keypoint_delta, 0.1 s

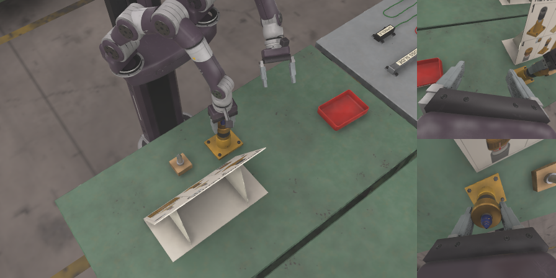R -5 1251 860, 0 100 0, -92 0 -40, 58. L 202 1150 977, 12 64 -76, -99 1 -14, 94. Base. Camera 1379, -4 84 54, 100 5 0

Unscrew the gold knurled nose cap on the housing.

R500500501476500517524500482 L500500500 B500500500
